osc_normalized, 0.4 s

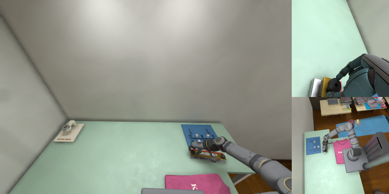R 405 -157 845, 0 -1 -100, 60 80 -1, 18, tips 14 19 104, 14 60 105, 5 38 58. Base. Camera 27 161 1576, 81 3 -58, 3 -100 0

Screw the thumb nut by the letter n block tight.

[0.000, 0.000, 0.000, 0.000, 0.000, 0.000, 0.92, -0.056, 0.071, -0.005, 0.052, -0.062, -0.005, 0.000, 0.000, 0.000, 0.000, 0.000, 0.000]
